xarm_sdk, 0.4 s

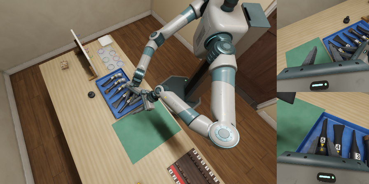R 584 414 24, 29 58 -76, 86 -50 -6, 36. L 527 508 164, 65 24 -72, 33 -94 -1, 54. Camera 449 768 995, 6 -42 -90, -99 -12 -1
right.set_servo_cartesian([583.9, 414.3, 23.9, -175.7, -40.1, 56.9])
right.set_gripper_position(236)
left.set_servo_cartesian([527.5, 508.0, 163.8, -179.2, -43.7, 18.8])
left.set_gripper_position(361)

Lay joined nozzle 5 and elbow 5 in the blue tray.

right.set_servo_cartesian([583.4, 413.6, 23.0, -175.0, -40.1, 56.4])
right.set_gripper_position(309)
left.set_servo_cartesian([527.5, 508.0, 163.7, -179.2, -43.7, 18.8])
